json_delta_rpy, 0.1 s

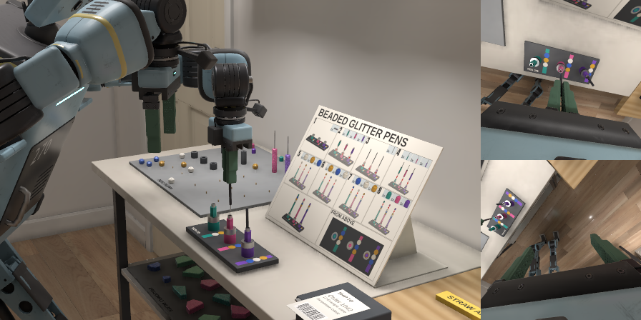R 424 -288 1134, 0 0 -100, 0 -100 0, 110. L 501 4 965, -1 -1 -100, 57 -82 0, 4. Base. Camera 688 -1443 1454, -11 95 -30, 99 11 0

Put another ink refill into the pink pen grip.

{"left": {"position": {"x": 0.2, "y": 0.0, "z": -6.9}, "rotation": {"roll": 0.0, "pitch": 0.1, "yaw": 0.0}, "grip": 0.00}}
